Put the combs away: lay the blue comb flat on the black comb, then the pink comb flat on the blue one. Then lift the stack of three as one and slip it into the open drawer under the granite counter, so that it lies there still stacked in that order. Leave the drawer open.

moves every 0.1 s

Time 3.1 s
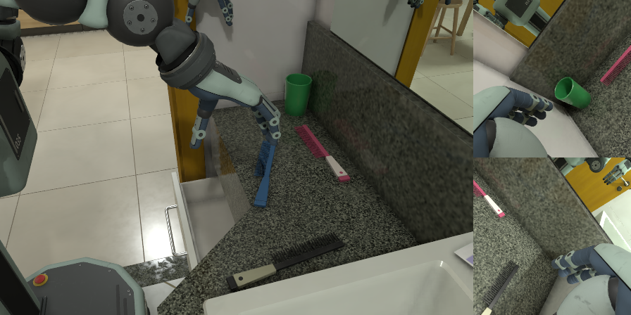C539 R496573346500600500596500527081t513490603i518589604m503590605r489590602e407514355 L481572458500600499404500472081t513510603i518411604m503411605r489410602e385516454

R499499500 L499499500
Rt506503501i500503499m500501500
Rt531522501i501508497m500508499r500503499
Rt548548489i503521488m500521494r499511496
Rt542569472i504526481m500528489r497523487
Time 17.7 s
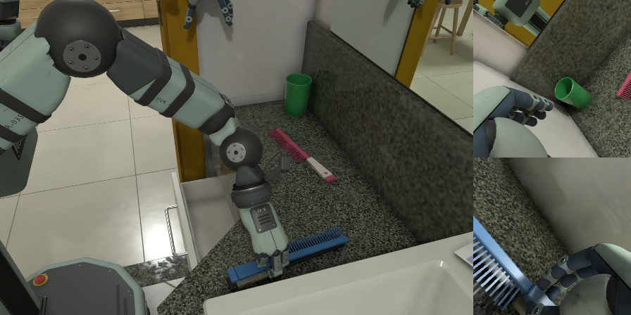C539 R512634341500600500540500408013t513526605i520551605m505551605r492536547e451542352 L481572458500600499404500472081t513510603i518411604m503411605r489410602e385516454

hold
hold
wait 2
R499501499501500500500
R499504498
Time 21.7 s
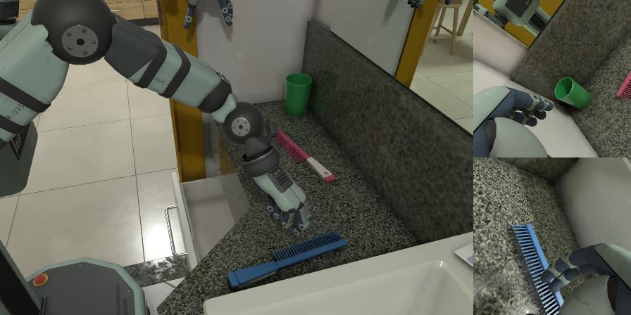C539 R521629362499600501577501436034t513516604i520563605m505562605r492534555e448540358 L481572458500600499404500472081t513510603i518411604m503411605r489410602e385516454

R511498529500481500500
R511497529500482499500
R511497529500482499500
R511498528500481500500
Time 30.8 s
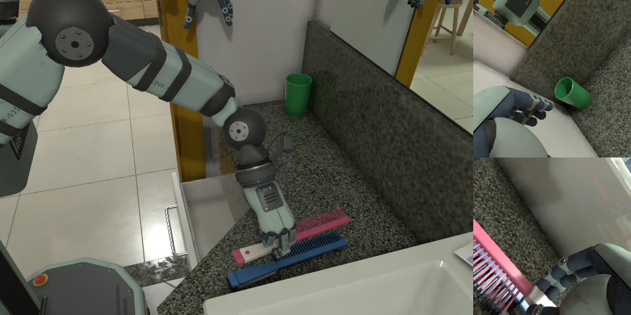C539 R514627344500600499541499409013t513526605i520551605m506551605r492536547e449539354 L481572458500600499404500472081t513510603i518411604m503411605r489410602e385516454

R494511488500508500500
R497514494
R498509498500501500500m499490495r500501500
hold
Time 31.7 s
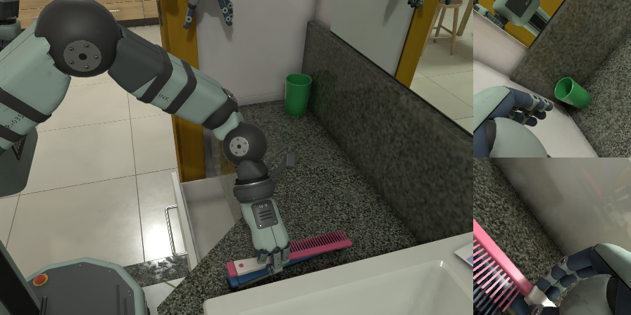C539 R513632341500600500534500406013t513525605i520551605m506551605r492537547e451542353 L481572458500600499404500472081t513510603i518411604m503411605r489410602e385516454

R500500501
hold
hold
hold
R499500499501499499500
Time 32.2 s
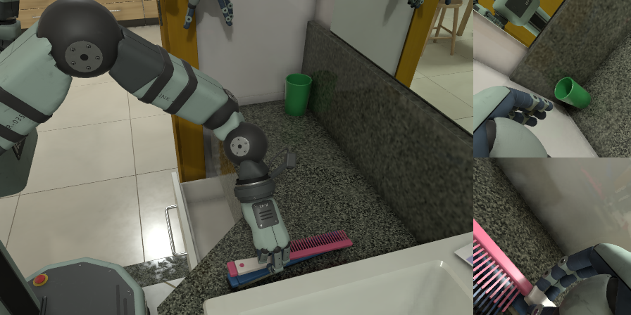C539 R513632341500600500534500406013t513525605i520551605m506551605r492537547e451542353 L481572458500600499404500472081t513510603i518411604m503411605r489410602e385516454

R499502499503498497500
R499504499
R499504500
R499505500
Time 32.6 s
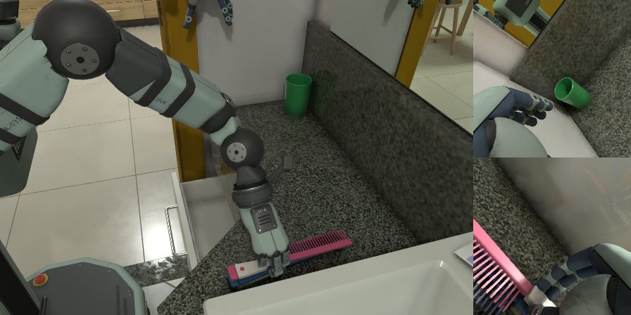C539 R513634341502600502536501407013t513525605i520551605m506551605r492537547e452541351 L481572458500600500404500472081t513510603i518411604m503411605r489410602e385516454

R499505500
R499504500
R499504500
R499499500
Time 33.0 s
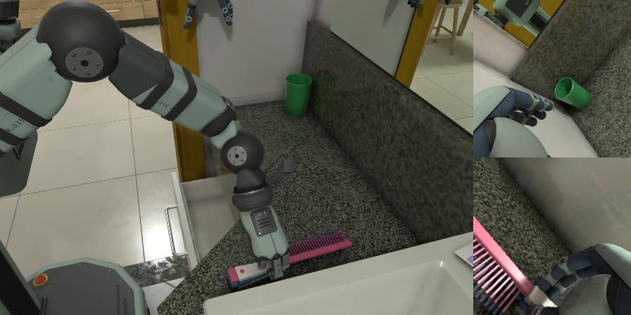C539 R513635341503600502536501407013t513525605i520551605m506550605r492537547e452542351 L481572458500600499404500472081t513510603i518411604m503411605r489410602e385516454

hold
hold
hold
hold
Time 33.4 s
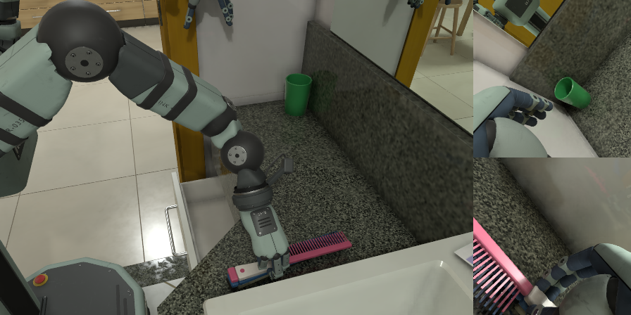C539 R513635341502600502536501407013t513525605i520551605m506550605r492537547e452542351 L481572458500600499404500472081t513510603i518411604m503411605r489410602e385516454

hold
Rt500511497i499496499m499494498
Rt500503499i500499499m500498499
Rt500499500i500501500m501500500
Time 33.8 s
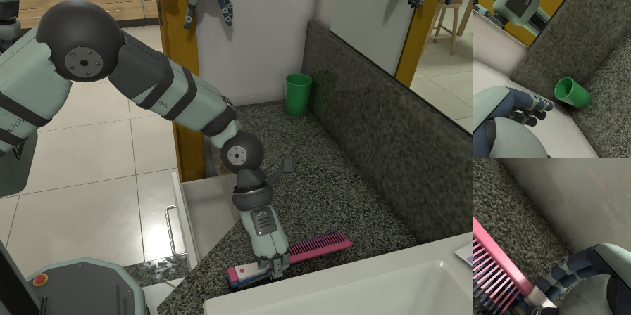C539 R513635341502600502536501407015t513524605i520551605m505551605r492537547e452542351 L481572458500600499404500472081t513510603i518411604m503411605r489410602e385516454

Rm500501500
Ri500501500m500501500
Rt500499500i500501500m500501500
Rt500497500i500503500m500503500
Rt500493500i500507500m500508500r500499503
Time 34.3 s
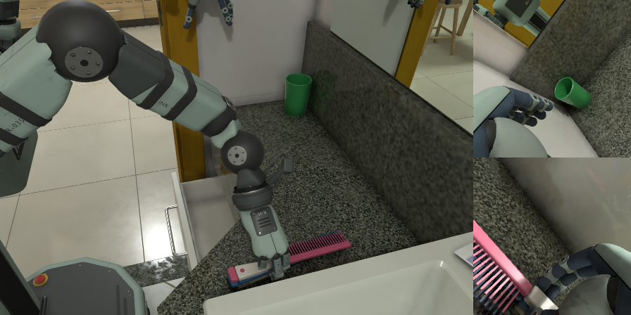C539 R513635341502600502536501407020t513521605i520554605m506554605r492536547e452542351 L481572458500600499404500472081t513510603i518411604m503411605r489410602e385516454

Rt500491500i500510500m500511500r500499504
Ri500509500m500509500r500499504
Rt500497500i500506500r500499504
Rr500499504
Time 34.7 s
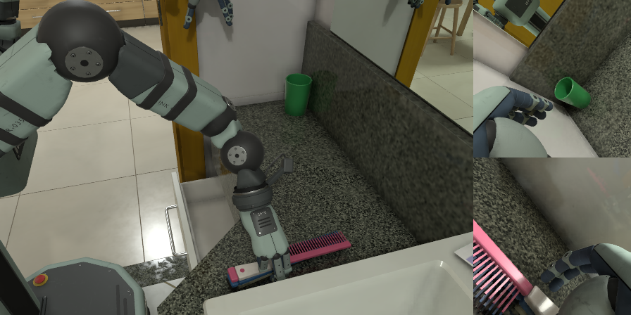C539 R513635341502600502536501407038t513514605i520564605m506564605r492535552e452542351 L481572458500600499404500472081t513510603i518411604m503411605r489410602e385516454

Rr500499504
hold
hold
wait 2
R497500500500499500500
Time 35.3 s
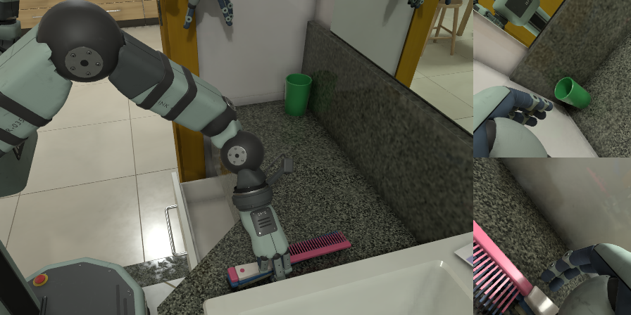C539 R513635341502600502536501407038t513514605i520565605m506564605r492534556e452542351 L481572458500600499404500472081t513510603i518411604m503411605r489410602e385516454

R496501500500498501500
R496502500499497501500
R496502500
R496502501499498501500
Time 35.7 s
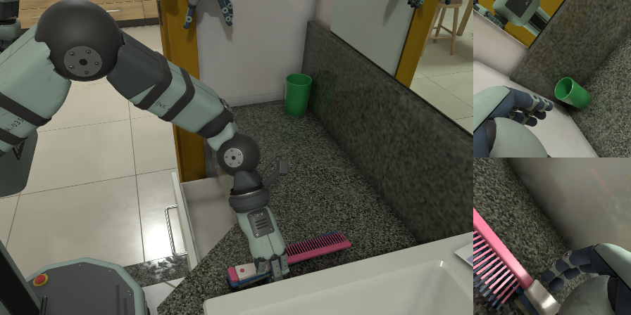C539 R511636341501600501539501408038t513514605i520565605m506564605r492534556e452542351 L481572458500600499404500472081t513510603i518411604m503411605r489410602e385516454

R496502501499498501500
R497504500
R499504500500499500500
R499504500
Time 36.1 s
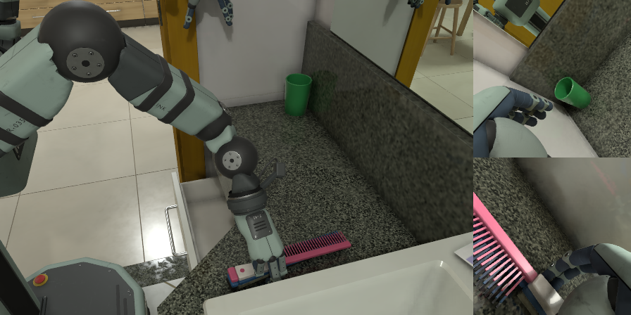C539 R511638341500600500541500409038t513514605i520565605m506564605r492534556e452543351 L481572458500600499404500472081t513510603i518411604m503411605r489410602e385516454

R499504500
R499504500
R499504500
R499504500
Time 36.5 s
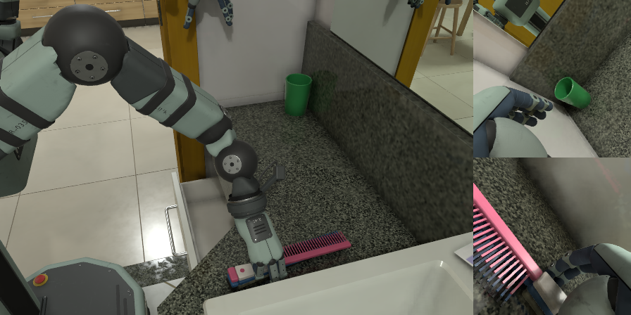C539 R511640341500600500541500409038t513514605i520565605m506564605r492534556e453544351 L481572458500600499404500472081t513510603i518411604m503411605r489410602e385516454

R499499500
hold
hold
hold
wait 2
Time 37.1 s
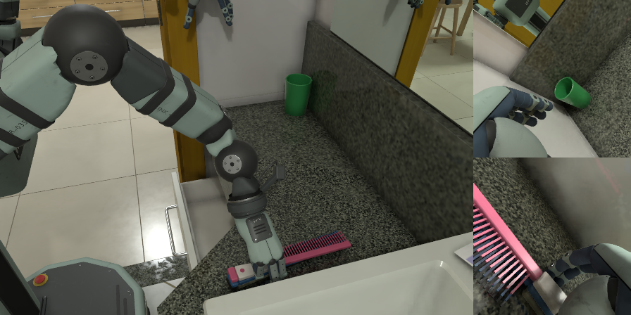C539 R511640341500600501541500409038t513514605i520565605m506564605r492534556e453544351 L481572458500600499404500472081t513510603i518411604m503411605r489410602e385516454

Rt500502500i500499500m500499500
Rt500505500i500496500m500496500
Rt500506500i500495500m500495500
Rt499506499i500495500m500495500
Rt499505499i500495500m500495500
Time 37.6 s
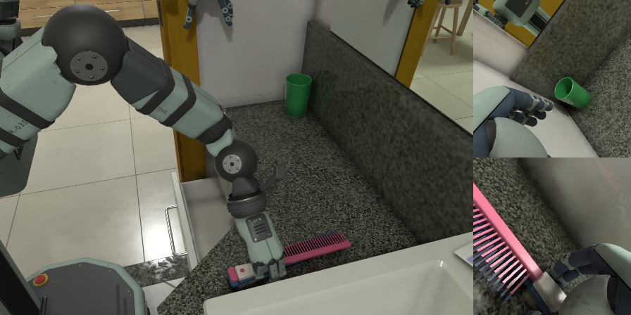C539 R511640341500600501541500409026t513520604i520559605m506559605r492534556e453544351 L481572458500600499404500472081t513510603i518411604m503411605r489410602e385516454

Rt500505500i500495500m500495500
Ri500495500m500495500
Rt500503500i500495500m500495500
Rt500504500i500495500m500495500
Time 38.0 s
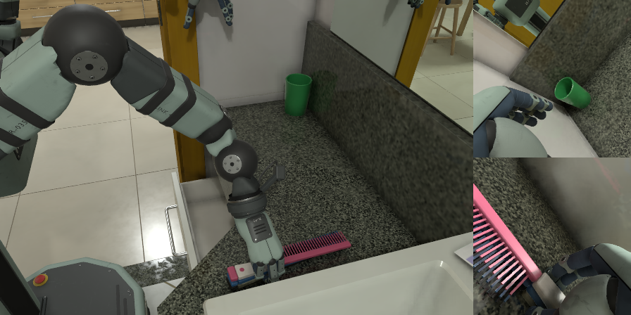C539 R511640341500600501541500409017t513524605i520553605m506553605r492534556e453544351 L481572458500600499404500472081t513510603i518411604m503411605r489410602e385516454

Rt500505500i500495500m500497500
Rt500502499i500499499m500499499
Rt501511497i499496498m499495498r500500499
Rt502518493i498492497m499492496r500500497
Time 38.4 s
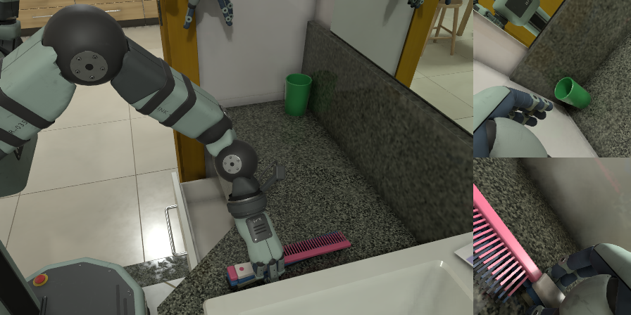C539 R511640341500600501541500409015t513525605i520552605m505552605r492534555e453544351 L481572458500600499404500472081t513510603i518411604m503411605r489410602e385516454

Rt502522492i498490497m499490496
Rt502520493
R499493499501500499500i499489497m500489496r500500498
R499486500503500499500r500500498
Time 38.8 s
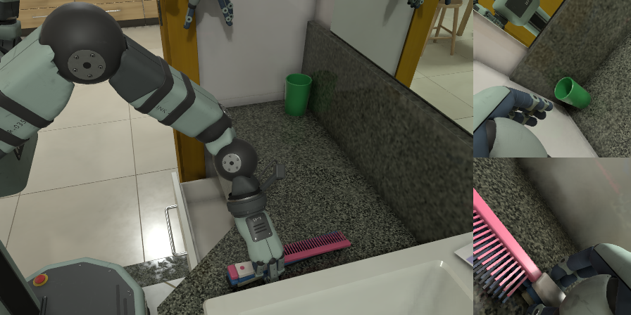C539 R511638341501600502541501409013t513526604i520551605m506552605r492534552e453543351 L481572458500600499404500472081t513510603i518411604m503411605r489410602e385516454

R497478504505498499500t502520492r500500498
R494473508506494499500
R491478516505490499500r500500498
R489488525503486499500
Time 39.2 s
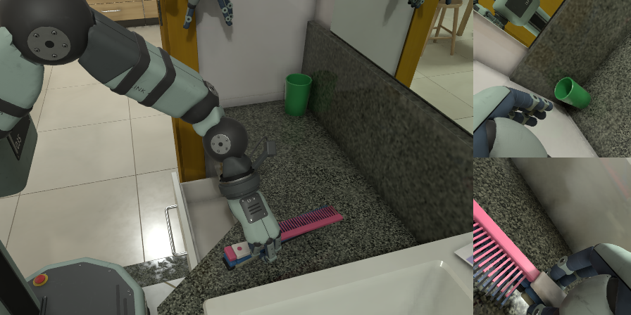C539 R508629346501600509551507414013t513526604i521551606m506552605r492534550e447535346 L481572458500600500404500472081t513510603i518411604m503411605r489410602e385516454

R488494530501483499500
R488495530500483500500i498490496r500501498
R487495530500483500500
R487495530500483500500
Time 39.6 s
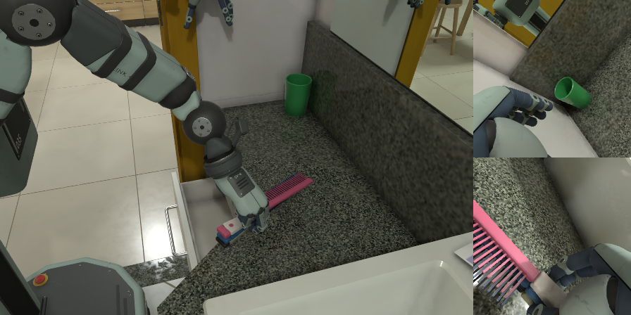C539 R503627359499600509571507430013t513526604i520551605m506552605r492535548e442530348 L481572458500600499404500472081t513510603i518411604m503411605r489410602e385516454

R487495529500483500500
R487496530500483500500t502520493m498490495r500501499
R487496530500483500500
R487496530501483500500
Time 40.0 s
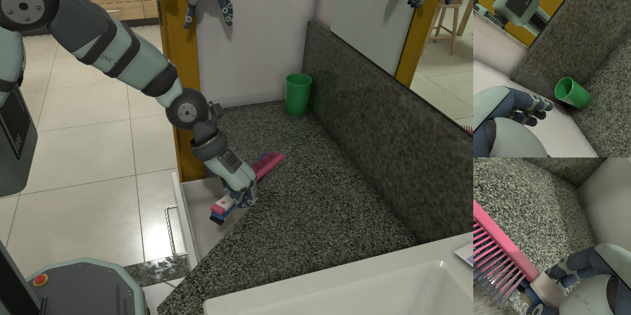C539 R498626372496600509587507451013t513525604i520551605m505551605r492536547e438528352 L481572458500600499404500472081t513510603i518411604m503411605r489410602e385516454

R487497529501483500500
R487497529500483500500
R487498529500483500500
R487499530501483500500
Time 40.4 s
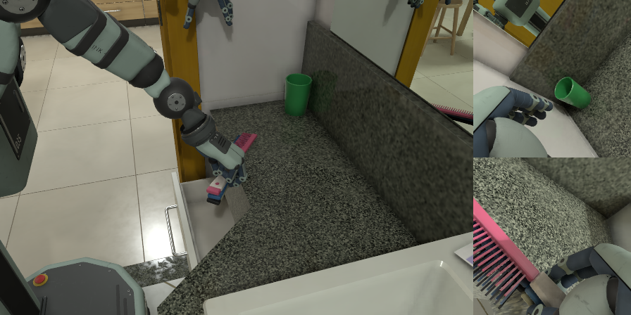C539 R492625385494600508596508475013t513525604i520551605m504551605r492536547e435526354 L481572458500600499404500472081t513510603i518411604m503411605r489410602e385516454

R487499530501483500500
R487499529500483500500
R487499529500483500500
R487499530501483499500
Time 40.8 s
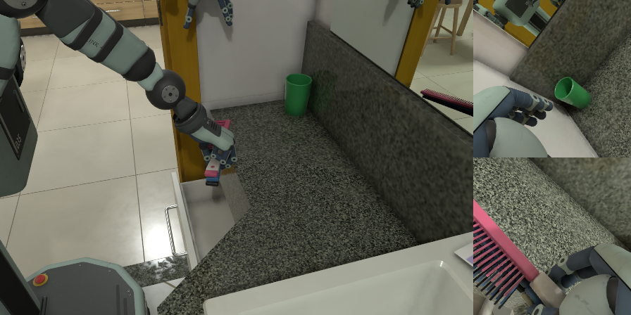C539 R487625398493600506600507500013t513525604i520551605m504551605r492536547e433526357 L481572458500600499404500472081t513510603i518411604m503411605r489410602e385516454

R487499530501483500500
R487500529500483500500
R488506527500484500500
R489515525501486500500
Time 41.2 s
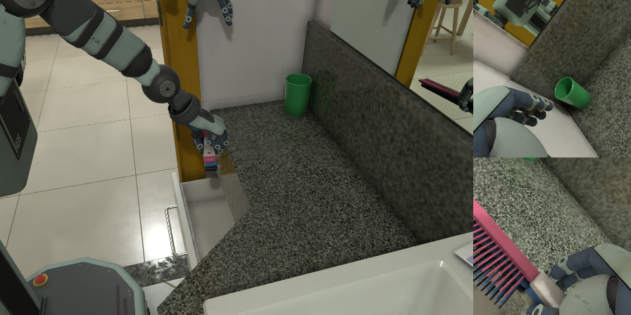C539 R482627411491600504597507525013t513525604i520551605m504551605r492536547e433527361 L481572458500600499404500472081t513510603i518411604m503411605r489410602e385516454

R492529517501490500500
R497542507
R499548500t501521492i498490496
R499549499
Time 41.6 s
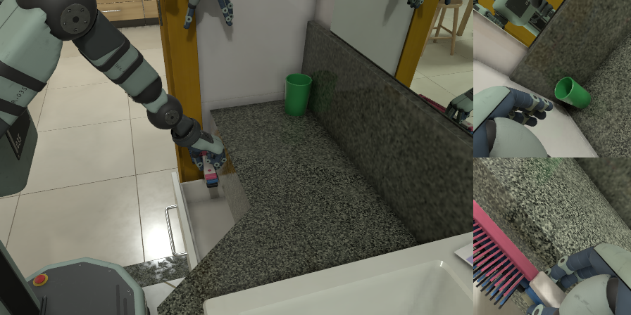C539 R480646414491600504595507531013t513525604i520551605m504551605r492536547e440536368 L481572458500600499404500472081t513510603i518411604m503411605r489410602e385516454

R499548499
R499548499e527541507
R499548499e527544503
R500548498e520544507
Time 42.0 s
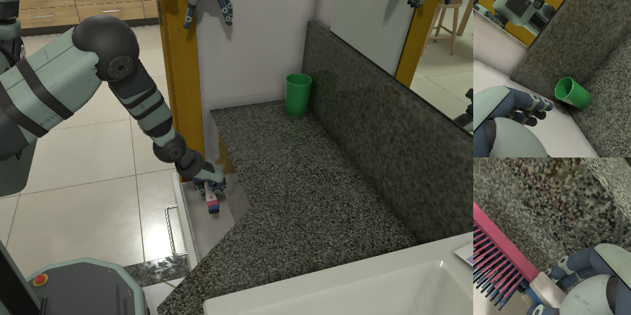C539 R481667414491600504595508531013t512525604i520551605m504551605r492536547e450553373 L481572458500600499404500472081t513510603i518411604m503411605r489410602e385516454

R500548499e518546504
R499548500e516548501
R499548499e511547502
R500547499
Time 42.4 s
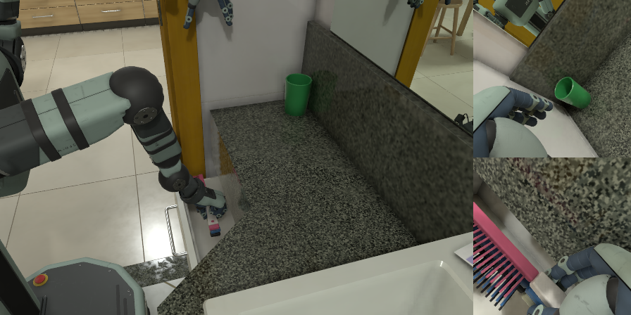C539 R481688414491600504595508531013t512525604i520551605m504551605r492536547e457573375 L481572458500600499404500472081t513510603i518411604m503411605r489410602e385516454

R501543500e505545501
R503538501501500498500e503543496 Le503501500
R506533500501501497500e500538498
R508528501e496534503
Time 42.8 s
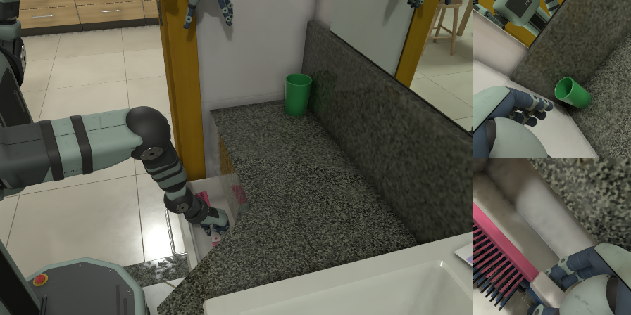C539 R483705414493600504595505530013t512525604i520551605m504551605r492536547e458591375 L481572458500600499404500472081t513510603i518411604m503411605r489410602e385516454

R511522503500500497500e495527502
R513515504501500496500
R513511503501500497500
R512508503501500498500
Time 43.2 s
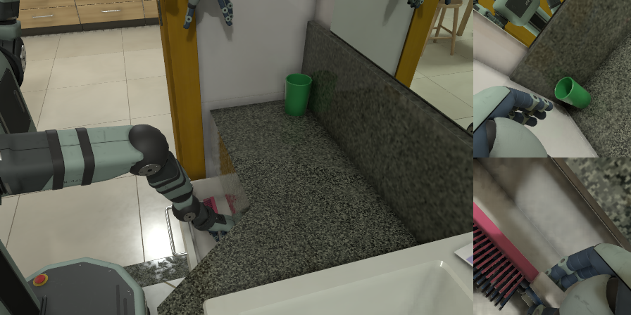C539 R488712416497600505595501531013t512525604i520551605m504551605r492536547e456601375 L481572458500600499404500472081t513510603i518411604m503411605r489410602e385516454

R507505502500500498500
R502501500
hold
hold
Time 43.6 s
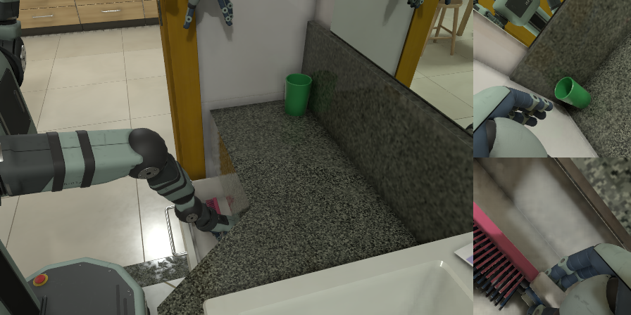C539 R490713417499600505595500531013t512525604i520551605m504551605r492536547e455603376 L481572458500600499404500472081t513510603i518411604m503411605r489410602e385516454

hold
R500501499
R500503499
R499504500
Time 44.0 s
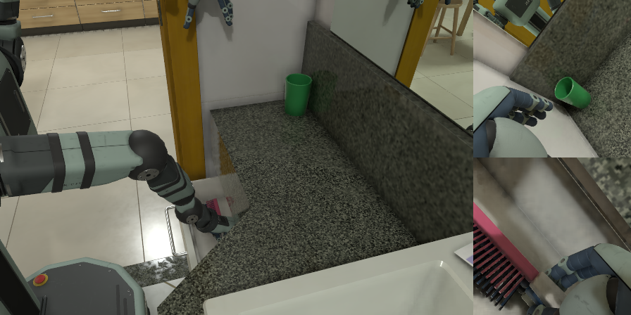C539 R490714416499600505595500531013t512525604i520551605m504551605r492536547e455604376 L481572458500600499404500472081t513510603i518411604m503411605r489410602e385516454

R499504500
R499504500
R499504499
R499504499
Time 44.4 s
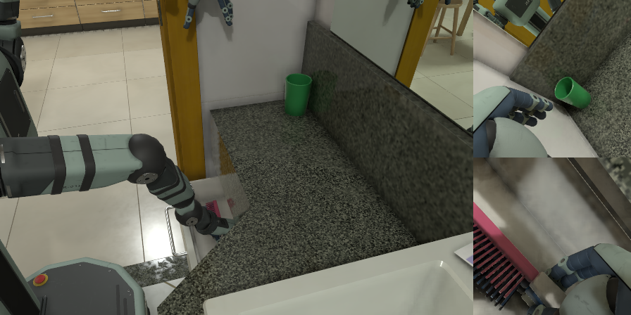C539 R490716417499600505595500531013t512525604i520551605m504551605r492536547e454606376 L481572458500600499404500472081t513510603i518411604m503411605r489410602e385516454

R500504500
R500504500
R499505499
R499505499
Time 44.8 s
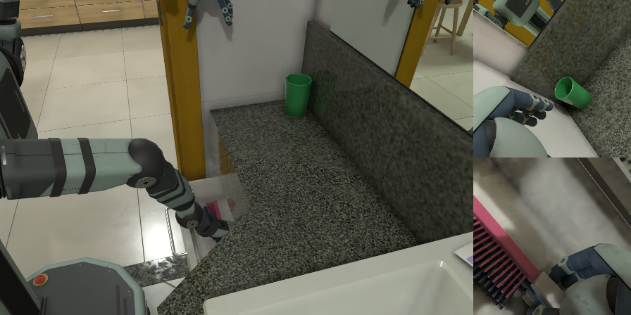C539 R490719417499600505595500531013t512525604i520551605m504551605r492536547e453609376 L481572458500600499404500472081t513510603i518411604m503411605r489410602e385516454

R499504499
R499499499t501521492i498490496m501492496
hold
hold
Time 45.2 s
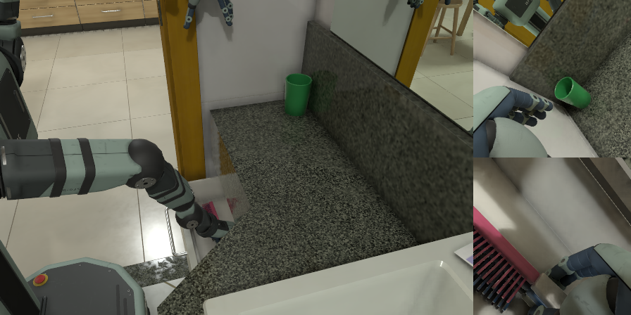C539 R490719417499600505595500531013t511525604i519550605m506552605r492536547e453609376 L481572458500600499404500472081t513510603i518411604m503411605r489410602e385516454

hold
hold
hold
Rt503515495i499493497m499493497
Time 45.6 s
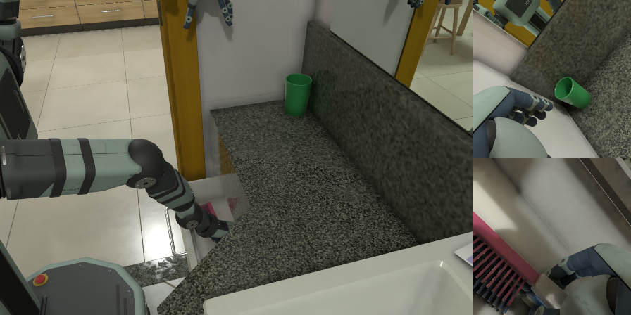C539 R490719417499600505595500531013t510526604i519550605m506552605r492536547e453609376 L481572458500600499404500472081t513510603i518411604m503411605r489410602e385516454

R500499500t501505499i500498499m500498499
Rt500499500i500501500m500501500
hold
Rt500499500i500501500
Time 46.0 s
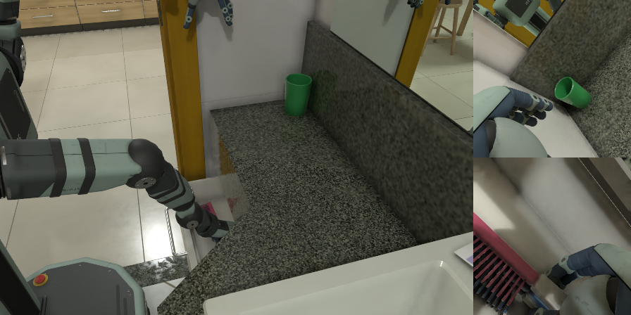C539 R490719417499600505595500531017t510524604i520552605m506554605r492536547e453609376 L481572458500600499404500472081t513510603i518411604m503411605r489410602e385516454

Rm500501500
Rt500498500i500503500m500503500
Rt501494500i500507500m500508500r500499502
Rt502489500i500510500m499510500r500499504
